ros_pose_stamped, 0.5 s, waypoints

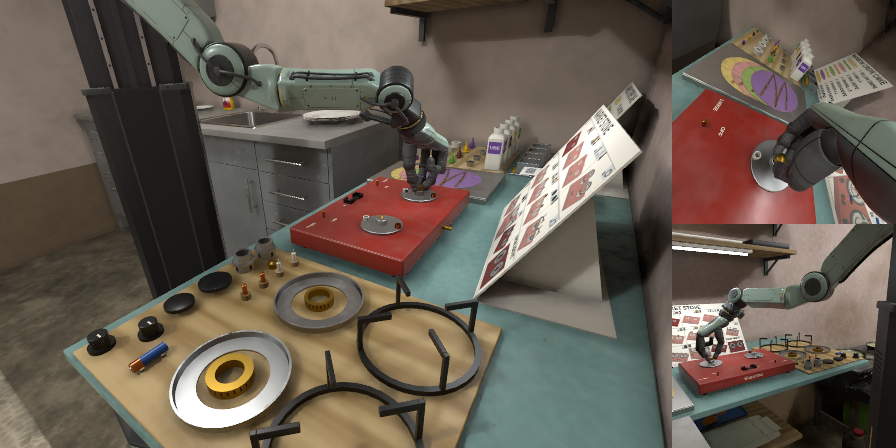R 258 661 85, 0 0 -100, -42 91 0, 8, tips 20 41 147, 31 69 150, 7 67 148, -14 49 76. Base. Camera 1005 258 373, -88 21 -43, 26 97 -4
pose: {position: {x: 0.2584, y: 0.6609, z: 0.0846}, orientation: {x: -0.214, y: 0.977, z: -0.001, w: 0.000}}
gripper: {position: 0.0078}
thumb: {thumb_x: 0.0198, thumb_y: 0.0410, thumb_z: 0.1467}
index: {index_x: 0.0309, index_y: 0.0685, index_z: 0.1499}
middle: {middle_x: 0.0074, middle_y: 0.0674, middle_z: 0.1483}
ring: {ring_x: -0.0138, ring_y: 0.0487, ring_z: 0.0755}
base: {forward: 0.0000, left: 0.0000, turn_left: 0.000}

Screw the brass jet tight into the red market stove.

pose: {position: {x: 0.2584, y: 0.6610, z: 0.0849}, orientation: {x: -0.013, y: 1.000, z: -0.002, w: -0.001}}
gripper: {position: 0.0000}
thumb: {thumb_x: 0.0216, thumb_y: 0.0591, thumb_z: 0.1411}
index: {index_x: 0.0281, index_y: 0.0550, index_z: 0.1449}
middle: {middle_x: 0.0070, middle_y: 0.0586, middle_z: 0.1451}
ring: {ring_x: -0.0138, ring_y: 0.0502, ring_z: 0.0696}
